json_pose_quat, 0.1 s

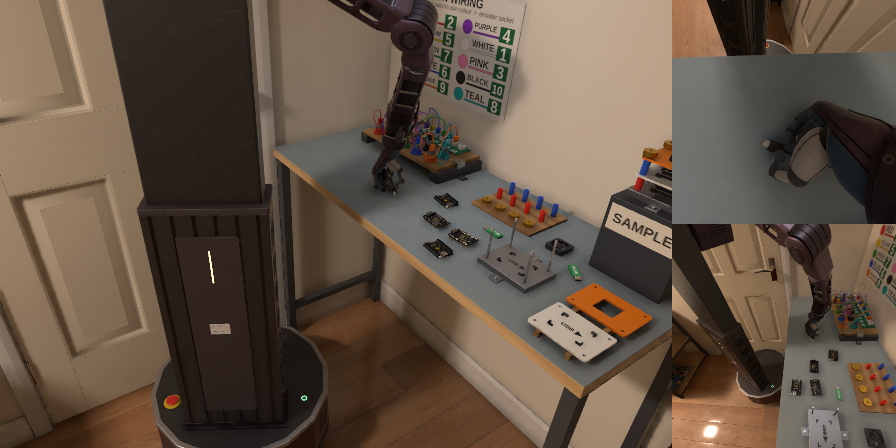R 130 -435 807, -31 -43 -85, 19 85 -50, 6, tips 14 24 91, 16 48 92, 5 37 53, -8 34 47, -18 35 42. Base. Camera -1058 -228 1446, 85 -4 -53, -4 -100 1
{"arm": {"position": [0.130, -0.435, 0.807], "rotation": [0.131, -0.134, -0.952, 0.244], "gripper": 0.006, "thumb": [0.014, 0.024, 0.091], "index": [0.016, 0.048, 0.092], "middle": [0.005, 0.037, 0.053], "ring": [-0.008, 0.034, 0.047], "little": [-0.018, 0.035, 0.042]}, "base": [0.000, 0.000, 0.000]}

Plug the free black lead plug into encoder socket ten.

{"arm": {"gripper": 0.017, "thumb": [0.014, 0.021, 0.091], "index": [0.014, 0.061, 0.091], "middle": [0.005, 0.037, 0.058], "ring": [-0.008, 0.033, 0.051], "little": [-0.018, 0.033, 0.047]}}
